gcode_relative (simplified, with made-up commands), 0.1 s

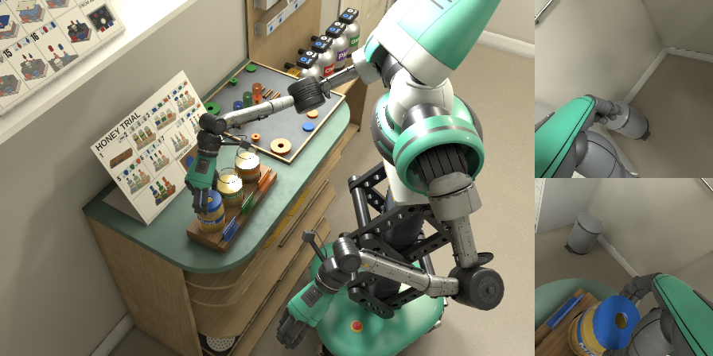R 578 56 946, 1 0 -100, 36 93 1, 71, tips 15 5 124, 25 90 125, 6 90 126, -10 41 58, -22 41 52. L 350 455 970, -1 1 -100, -82 -57 0, 96, tips 15 12 123, 21 -106 124, 4 -106 125, -12 -107 122, -28 -104 102. Base. Camera 448 1001 2083, -3 -67 -74, -100 5 -1

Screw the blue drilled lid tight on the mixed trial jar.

T1 G91 G1 X0.0 Y0.0 Z0.0 A0.0 B0.0 C0.0 S80.5
T1 M100 (ring) 0.0 -1.0 1.0
